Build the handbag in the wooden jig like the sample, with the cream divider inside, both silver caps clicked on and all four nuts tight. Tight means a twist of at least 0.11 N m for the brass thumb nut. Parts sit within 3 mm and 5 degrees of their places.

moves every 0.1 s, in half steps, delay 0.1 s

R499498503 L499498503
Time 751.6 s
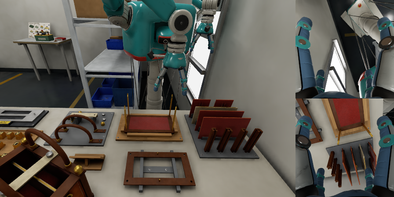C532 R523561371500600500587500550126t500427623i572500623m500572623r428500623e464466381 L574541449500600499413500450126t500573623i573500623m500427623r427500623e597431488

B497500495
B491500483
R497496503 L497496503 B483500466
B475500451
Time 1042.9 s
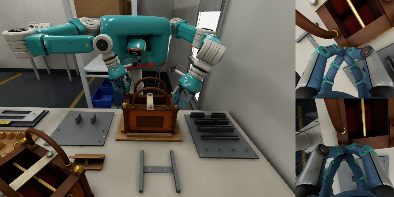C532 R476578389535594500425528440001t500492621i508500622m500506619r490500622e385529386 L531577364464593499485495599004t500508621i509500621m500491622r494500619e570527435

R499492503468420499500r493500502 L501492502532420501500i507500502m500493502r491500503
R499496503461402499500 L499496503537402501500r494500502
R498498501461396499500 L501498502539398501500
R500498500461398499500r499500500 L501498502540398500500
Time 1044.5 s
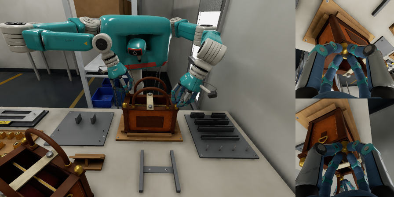C532 R476578389535594500586467540014t500487623i513500624m500514623r486500623e385524386 L531577364463593500492497400013t500513623i514500623m500487624r486500623e569524434

R503506501532582501500t500505497i490500495m500493496r508500496e504508499 L494506502468582499500t500499500i499500500m500503499r501500500
R503506501539600501500t500507496i489500494m500492495r509500495 L494508502461602499500t500494496i491500495m500510494r509500495
R503506501540604500500m500492495 L494508502461604499500t500493496
R502504499540606500500i490500495 L496506501461606499500r508500496
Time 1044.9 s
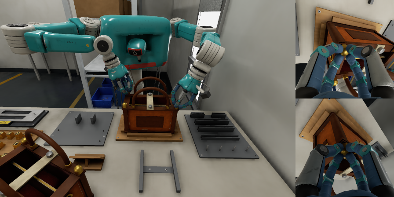C532 R476579389535594500593465489010t500488623i512500624m500511623r488500623e385525385 L530578364463593499447478418011t500513624i513500624m500488624r488500623e570525435

R504504499540604500500 L496506500460606500500m500508496r506500497
R502506499540604500500e500508500 L496506500460606500500
R502506499540606500500 L496508501460604500500
R502506499541606502500 L496508501461604499500t500497498i490500495m501509496r504500498
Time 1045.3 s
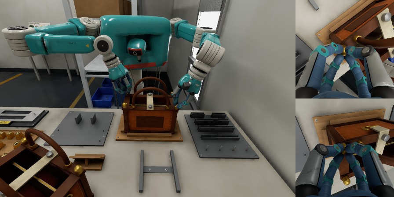C532 R476579389536593500554479419008t500489623i510500623m500511622r488500622e385527386 L530578364463593499408464488008t500510622i513500623m500489623r490500622e569526435

R502506499543606501500i493500497m500494498 L496508501461606498500
R500508500542604499500 L494508500460606500500
R501508502540604500500 L493508503460606500500
R501508502541604502500e506512500 L493508503461604499500
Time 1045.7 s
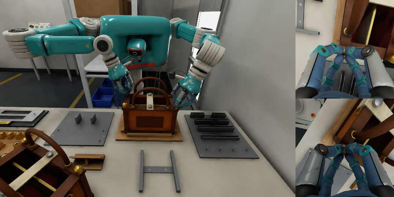C532 R476579389536593500480508402007t500489622i510500623m500510622r488500622e385529386 L531578364464593499429473566006t500509621i512500622m500490622r490500622e569527435

R503508501539598501500e502510499 L493508503466598500500m501507496
R503508501523562500500 L493508505478564500500t500497499i492500496m500508496r506500497
R503508501509522501500
R503508501504506500500t500503498i493499496m499494496 L493508505498506501500
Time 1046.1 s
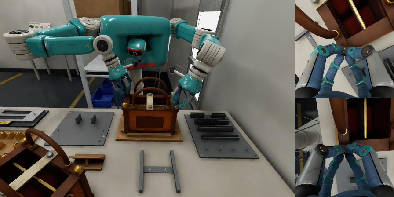C532 R476579389536593499427528438006t500491622i510500623m500510623r489500622e385530386 L531578364464593499483495598006t500509621i512500622m500489622r490500622e569528435

hold
hold
R498498501500498500500t500502499i494500497m499495497r506500497 L497498503500504500500m500508496r506500497
R496490501498494501500t500501500i498500499m500499500r502500499 L501490502t500501500i495500498m500505498r503500499
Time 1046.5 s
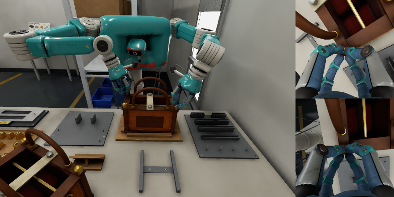C532 R476579389536593500425528440006t500491621i510500623m500510622r489500622e385530386 L531578364464593498485496599006t500508621i512500622m500489622r490500622e570528435

R496488501494488500500t500499500i501500500m500502501r499500500 L501488502504494499500t500507502i503500500m500497500r496500501
R496490501491478499500t500496501i504500501m500505502r496500501 L501490504510478498500t500510502i509500502m500491501r491500502
R496494501485460499500t500492501i509500501m500509501r492500501 L501492504517456500500t500509502i510500502r490500502
R498496501477442500500t500492501r493500501 L501496502524438502500
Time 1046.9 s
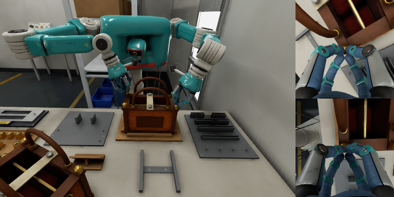C532 R475578389536593500432526431007t500490621i510500622m500510622r489500622e384529386 L531576364464593499478492597011t500513622i512500622m500488622r488500622e569527435

R501496502470426500500t500494501 L500498500530422501500
R501496502468416499500i504500500m500503501 L499498503534410500500
R499498503466412500500m500502501 L499496503534406500500
R499498503464410501500r499500500 L501496502534406500500
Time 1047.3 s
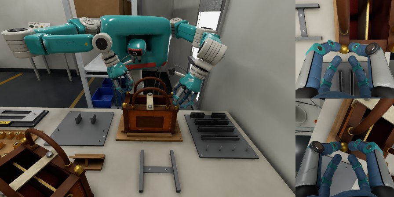C532 R475577389536593500479508403022t500482623i517500623m500517623r482500623e384528386 L531576364464593500430473566023t500518623i519500623m500482623r481500623e569526435

R501498502464408501500t500499500e499486498 L499498503536404499500
R499498503466412500500 L498498501537404501500
R499496503470420500500 L498496501537406501500
R501496502475432503500t500499500i501500500m500501500r499500500 L499496503534408500500
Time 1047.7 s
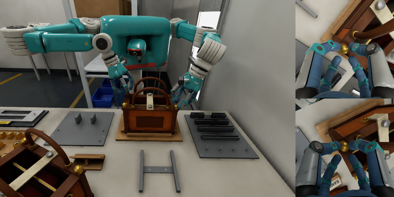C532 R475577389535594499545482413023t500481623i519500623m500518623r482500623e384526386 L531576364464593499407464494023t500518623i519500623m500482623r481500623e570525435

R503498503484450514500 L499498503532414499500
R508498504491466527500 L501498502529424498500t500501500i501500500m500499500r499500500
R509498501494474536500 L498498501519444489500
R509498501496478540500 L493498503510460475500
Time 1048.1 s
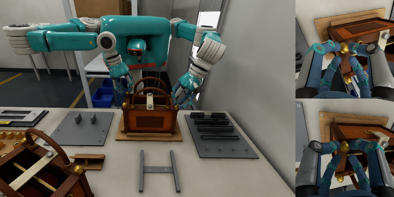C532 R476577389525597501578480440025t500481623i520500623m500519623r481500623e390525383 L531576364465594499432474432023t500518623i519500623m500482623r481500623e569524435

R507498502497482531500 L488496502506470464500
R505498502497488520500 L488496502504474460500m500499500
R501498502498494511500 L490498502503480467500
L494498502502488476500
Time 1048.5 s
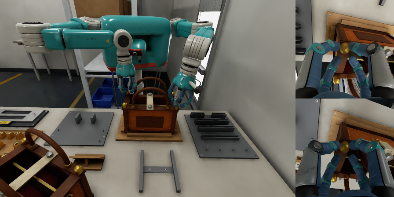C532 R477578389501600500588499452025t500481623i520500623m500519623r481500623e405522379 L530576364489599498448493415025t500519623i520500623m500481623r480500623e562519433

L498496501501494487500
R499498503
L499498503
hold
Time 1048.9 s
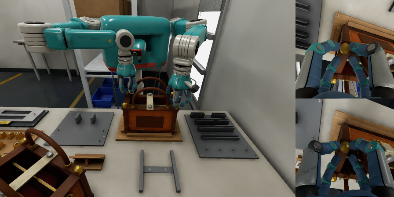C532 R477578389500600500588500453025t500481623i520500623m500519623r481500623e406522379 L529576364500600499453499412026t500519623i520500623m500480623r480500623e557518432

hold
R499504503 L499504503
R499510503500502500500 L498510501501502502500
R501512504 L498514501
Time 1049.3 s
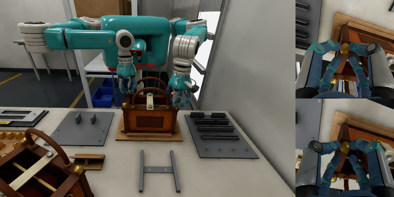C532 R477579389500600500588500453025t500481623i520500623m500519623r481500623e406523379 L529577364500600499453499412026t500519623i520500623m500480623r480500623e557519432

R501512502 L498512501
hold
L501498502
Rt500503500i496500500m500495500r504500500 Lt500496500i496500500m500504500r505500500
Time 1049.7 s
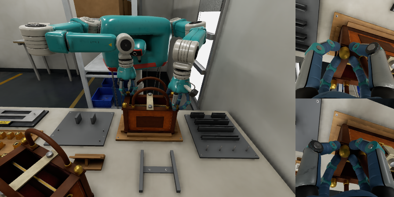C532 R477581389500600500588500452025t500481623i520500623m500519623r481500623e406524379 L529580364499600500452499412026t500519623i520500623m500480623r480500623e556520432

Rt500504500 Lt500495500i495500500
Rt500504500i495500500m500495500r504500500 Lt500495500i495500500m500504500r506500500
Rt500504500i495500500m500494499r505500500 Lt500495500i494500500m500505500r506500500
Rt500504500i495500500m500494499r505500500 Lt500499500i494500500m500505500r506500500
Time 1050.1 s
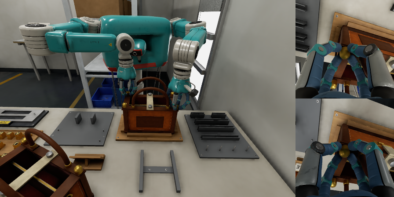C532 R477581389500600500588500452018t500484623i516500623m500515623r484500623e406524379 L529580364499600499452499412019t500515623i516500623m500483623r484500624e556520432

Rt500501500i495500500m500499500r505500500 Li499500499m500505500r501500499
Rt500506497i491500495m500490495r509500495 Lt500497498i497500498m500502499r504500498
Rt500517489i475500483m500474482r525500483 Lt500485492i480500488m500517490r520500488
Rt500527480i464500468m500463467r536500468 Lt500475483i466500475m500531476r534500474
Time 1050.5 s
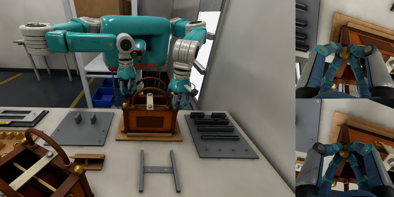C532 R477581389500600500588500452014t500486623i514500623m500514623r486500623e406524379 L529580364499600499452499412015t500515624i515500623m500486624r486500624e556520432

Rt500528479i462500465m500462464r537500465 Lt500469476i460500463m500538464r541500462
R500494504500506500500i463500466 L499496503500506500500t500471477i461500464m500537465
R500494504500530500500t500526480m500463466r536500467 L499494503500532500500t500471478i462500465m500537466r539500463
R499494503500558500500 L499494503500560500500
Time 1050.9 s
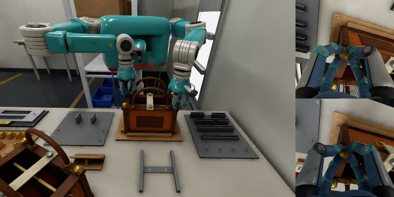C532 R477581389500600500585501448011t500488622i512500622m500512622r488500622e406524379 L529580364499600500448499415011t500512622i512500622m500488622r488500623e556520432

R499492503500570500500 L499494503499572498500
R499492503500568500500 L500494504499568498500
R499494503498542501500 L500494504500542500500
Rt500520486i470500477m500469477r530500477 Lt500478485i468500476m500530477r532500475
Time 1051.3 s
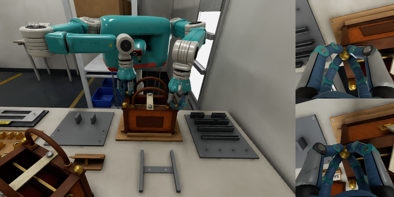C532 R477581389500600500551500414011t500488622i512500622m500512622r488500622e406525379 L529580364500600500414500448011t500512622i512500623m500488622r488500623e556521432

R499494503500502500500t500507496i488500494m500488494r512500494 L501494502500504500500t500492496i488500494m500512494r513500494
Rt500499500i501500500m500501500r499500500 Lt500501500i501500500m500499500r499500500
Rt500498500i502500500m500502500r498500500 Lt500502500i502500500m500498500r498500500
Rt500497500i503500500m500503500r497500500 Lt500503499i503500499m500497499r497500499
